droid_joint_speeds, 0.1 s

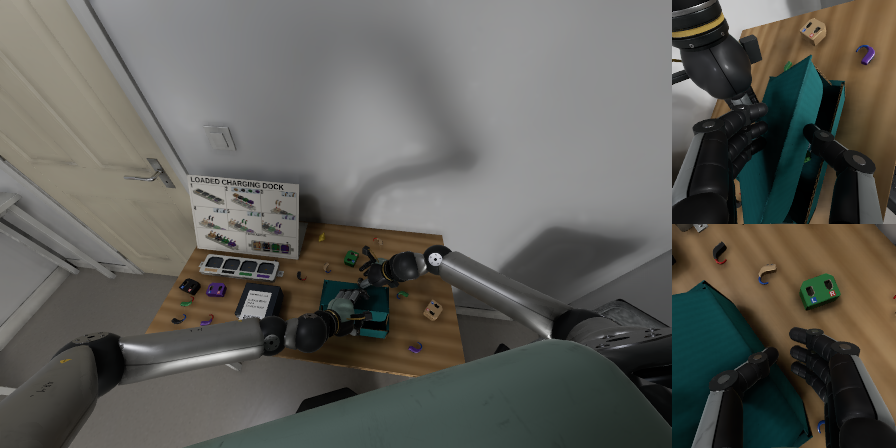R joints 9 46 -37 100 -40 -33 143, 494 -209 877, 40 30 -87, 59 -81 -1, 13, tips 0 -15 145, 23 15 147, 0 15 147, -23 15 147. L joints 43 23 -101 106 -3 -41 101, 375 -151 937, 35 -64 -68, -85 8 -52, 40, tips 0 31 145, 23 -27 146, 0 -26 147, -23 -28 146. Torso joints 927. Base. Head -14 50. Camera 128 -19 1648, 62 -15 -77, -24 -97 0

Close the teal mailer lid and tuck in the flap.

[0.01, 0.00, 0.00, -0.01, 0.00, 0.01, 0.00, 0.88, 0.000, 0.000, 0.000, 0.000, 0.000, 0.000, 0.000, 0.000, 0.000, 0.000, 0.000, 0.000, 0.00, -0.07, 0.30, -0.10, -0.93, 0.01, 0.68, 0.69, 0.000, 0.000, 0.000, 0.000, 0.000, 0.000, 0.000, 0.000, 0.000, 0.000, 0.000, 0.000, -0.001, 0.000, 0.000, 0.00, 0.00, 0.00]
